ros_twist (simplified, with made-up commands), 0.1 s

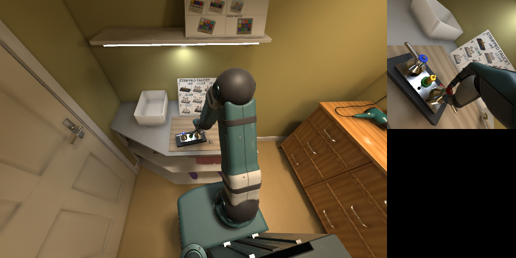R 547 12 109, 2 -11 -99, 99 15 1, 6, tips 14 31 124, 16 61 125, 7 44 70. Base. Head -12 52. Camera 14 157 821, 61 -13 -78, -21 -98 0

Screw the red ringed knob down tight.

twist: {linear: {x: 0.000, y: -0.003, z: 0.001}, angular: {x: 1.23, y: -0.28, z: -1.70}}
gripper: {position: 0.000}
thumb: {thumb_x: 0.000, thumb_y: 0.012, thumb_z: 0.005}
index: {index_x: 0.000, index_y: 0.000, index_z: 0.000}
middle: {middle_x: 0.000, middle_y: 0.000, middle_z: 0.000}
cmd_vel: {linear: {x: 0.000, y: 0.000}, angular: {z: 0.00}}
head: {pan: 0.00, tilt: 0.00}
